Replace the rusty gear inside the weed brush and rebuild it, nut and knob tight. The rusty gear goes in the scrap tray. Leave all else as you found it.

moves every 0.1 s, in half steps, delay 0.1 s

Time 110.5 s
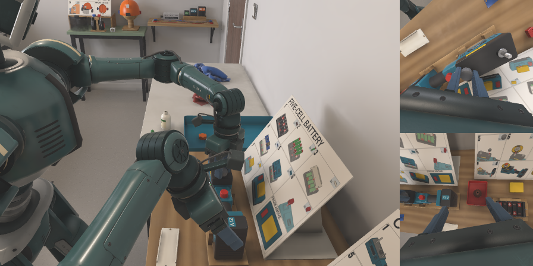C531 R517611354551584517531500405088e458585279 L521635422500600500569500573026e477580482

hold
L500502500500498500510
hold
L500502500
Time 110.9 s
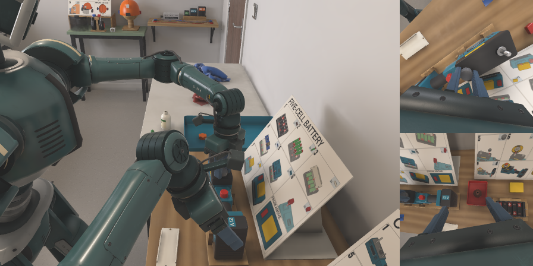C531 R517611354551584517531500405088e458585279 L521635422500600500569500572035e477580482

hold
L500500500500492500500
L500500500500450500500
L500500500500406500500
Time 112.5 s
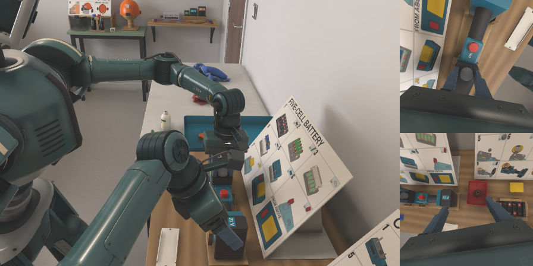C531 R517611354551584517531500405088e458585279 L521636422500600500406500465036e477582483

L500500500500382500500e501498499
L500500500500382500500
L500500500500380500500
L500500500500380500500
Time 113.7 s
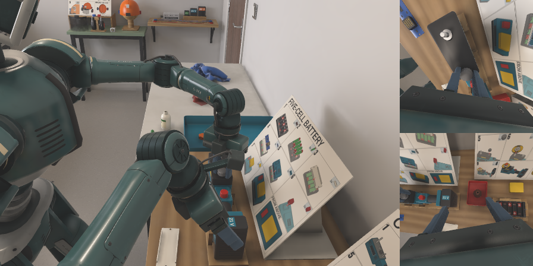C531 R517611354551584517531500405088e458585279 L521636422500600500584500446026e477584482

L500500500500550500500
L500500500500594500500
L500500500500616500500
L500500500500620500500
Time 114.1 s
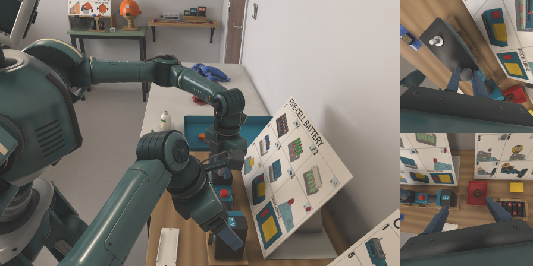C531 R517611354551584517531500405088e458585279 L521636422500600500551500414026e477583482

L500500500500620500500
L499500501500620500500
L499500501500620500500
L499500501500620500500
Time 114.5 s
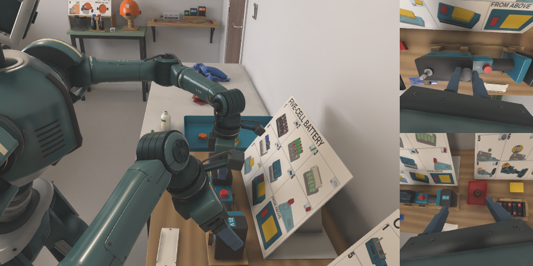C531 R517611354551584517531500405088e458585279 L521636422500600500465500406026e477582482

L499500501500620500500
L499500501500620500500
L499500501500620500500
L500500503500620500500
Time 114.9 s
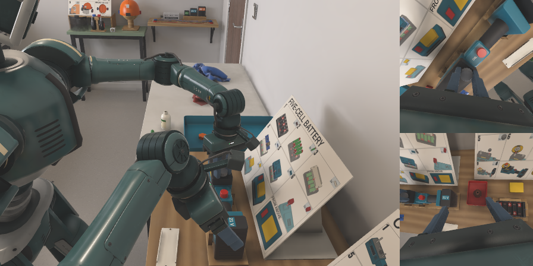C531 R517611354551584517531500405088e458585279 L521636422500600500405500469026e477581482

L500500503500620500500
L500502503500618500500
L500502503500618500500
L500502503500620500500
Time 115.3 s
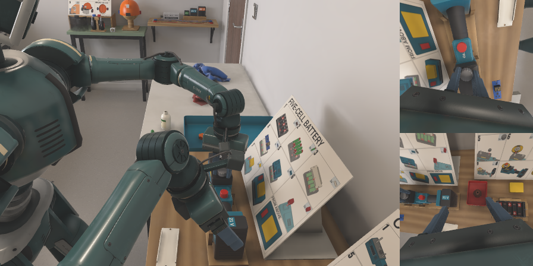C531 R517611354551584517531500405088e458585279 L521636422500600500416500554026e477581482

L501502501500620500500
L501502501500620500500
L501502501500620500500
L501502501500620500500
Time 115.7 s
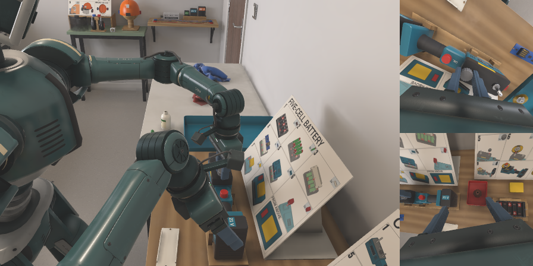C531 R517611354551584517531500405088e458585279 L521636422500600500489500599026e477580483

L501502501500620500500
L501502501500612500500
L501502501500570500500
L500502500500526500500
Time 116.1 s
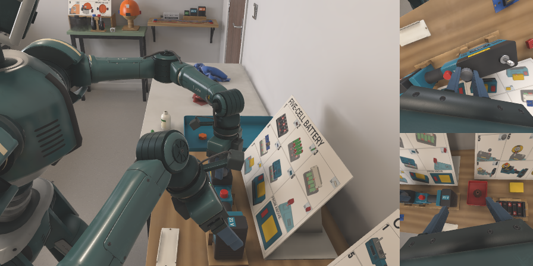C531 R517611354551584517531500405088e458585279 L521636422500600500566500575026e477580483

hold
hold
L500502500500500500510
L500502500500500500509
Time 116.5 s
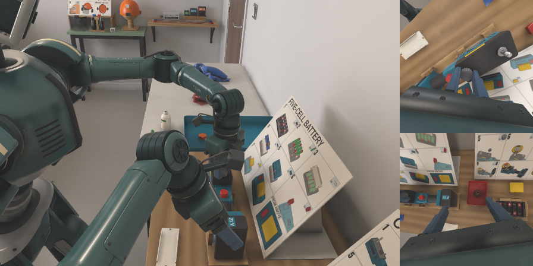C531 R517611354551584517531500405088e458585279 L521636422500600500569500572028e477580483

hold
hold
L500498500500492500500
L500498500500450500500
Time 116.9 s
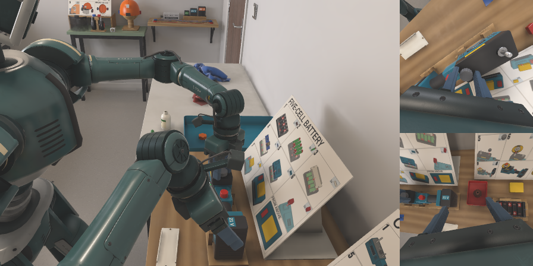C531 R517611354551584517531500405088e458585279 L521636422500600500569500573035e477580483

L500500500500406500500
L500500500500386500500
L500500500500380500500
L500500500500380500500
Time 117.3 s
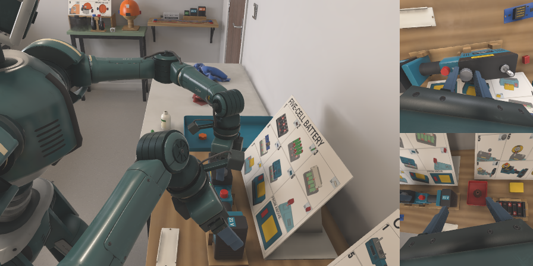C531 R517611354551584517531500405088e458585279 L521636422500600500508500600035e477581483

L500500500499380501500
L501500499500380500500e500496500
L500500500500380500500
L499498499500380500500
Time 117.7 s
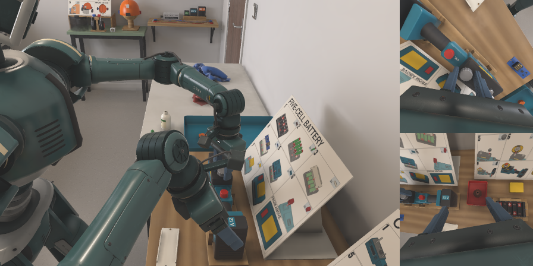C531 R517611354551585517531500405088e458586279 L521636422500600500427500568035e477581482

L500500500500380500500
L500502500500380500500
L500500500500380500500
L500500500500382500500
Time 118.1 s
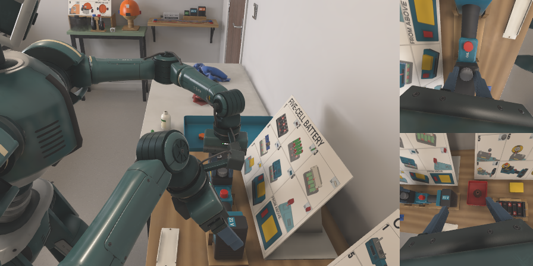C531 R517611354551584517531500405088e458585279 L521636422500600500401500486035e477581483

L500500500500382500500
L500500500500380500500
L500500500501380499500
L500500500501380499500
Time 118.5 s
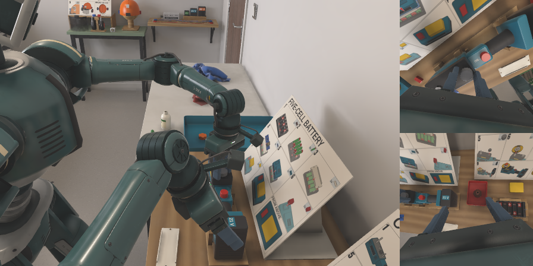C531 R517611354551584517531500405088e458586279 L521636422500600499448499414035e477582483

L500500500500380500500
L500500500500380500500
L500500500500380500500
L500500500500382500500
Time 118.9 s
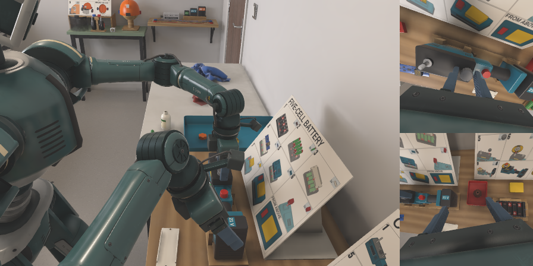C531 R517611354551584517531500405088e458586279 L521636422500600500534500406035e477583483

L500500500500388500465
L500500500500430500500
L500500500500474500500
hold
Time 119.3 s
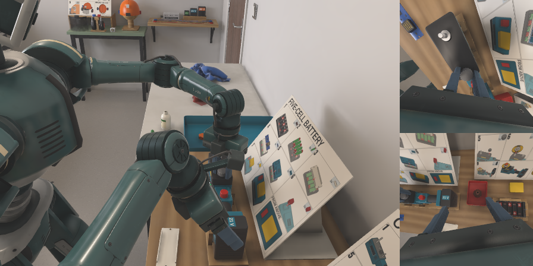C531 R517611354551584517531500405088e458586279 L521636422500600500584500445027e477584482

L500500500500508500500
L500500500500550500500
L500500500500594500500
L500500500500616500500
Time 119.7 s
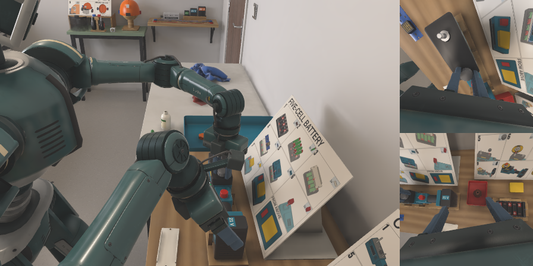C531 R517611354551584517531500405088e458586279 L521636422500600500568500427026e477584482

L500500500500620500500
L499500501500620500500
L499500501500620500500
L499500501500620500500
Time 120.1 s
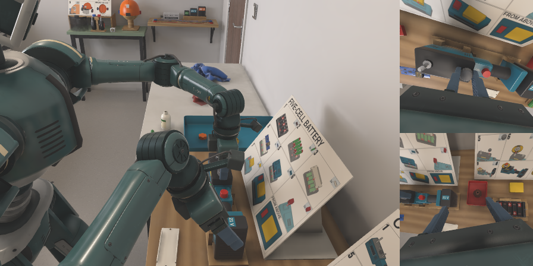C531 R517611354551584517531500405088e458586279 L521636422500600500486500401026e477583483

L499500501500620500500
L499500501500620500500
L499500501500620500500
L499500501500620500500
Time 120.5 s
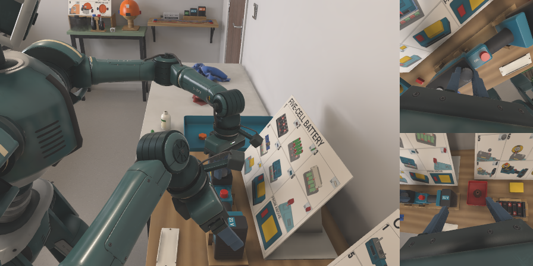C531 R517611354551584517531500405088e458586279 L521636422500600499414500448026e477582483

L499500501500620500500
L499500501500620500500
L499500501500620500500
L499500501500620500500
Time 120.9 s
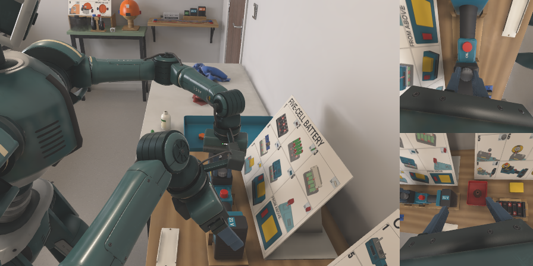C531 R517611354551584517531500405088e458586279 L521636422499600500406500534026e477581482

L500500500500620500500
L500500500500620500500
L500500500499620499500
L500500500499618499500
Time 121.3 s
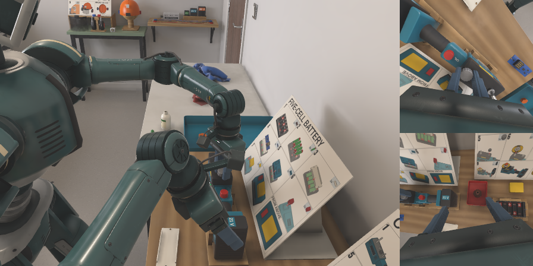C531 R517611354551584517531500405088e458586279 L521636422500600500468500595026e477581482

L500500500500620500500
L500500500500620500500
L500500500499612501500
L500500500499570501500
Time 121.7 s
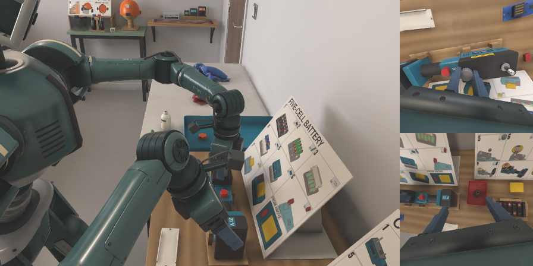C531 R517611354551584517531500405088e458586279 L521636422500600500552500585026e477581482

L500500500500526500500
hold
hold
L500500500499500501510
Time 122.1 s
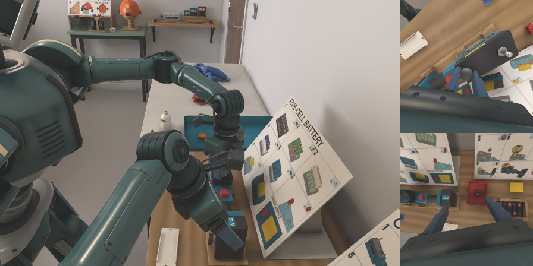C531 R517611354551584517531500405088e458586279 L521636422500600500569500572026e477580483

L500500500499500501509
hold
hold
L500502500501472499500
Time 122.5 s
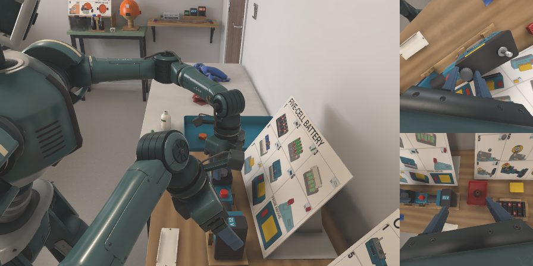C531 R517611354551584517531500405088e458586279 L521636422500600500569501572035e477581483

L500500500501426499500e500496500
L500500500500394500500
L500500500500382500500
L500500500500380500500
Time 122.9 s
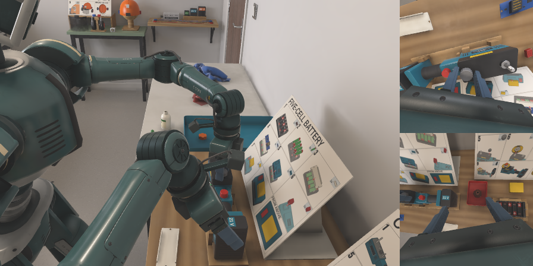C531 R517611354551584517531500405088e458585279 L521636422500600500519500598035e477580482

L500500500500380500500
L500500500500380500500
L500500500500382500500
L500500500500382500500
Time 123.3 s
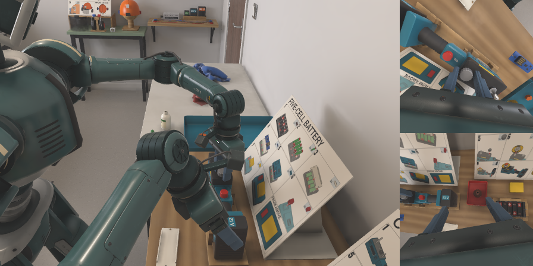C531 R517611354551584517531500405088e458585279 L521636422500600500435500576035e477581482

L500500500500380500500
L500500500499380499500
L500500500500380500500e500496500
L500500500500380500500
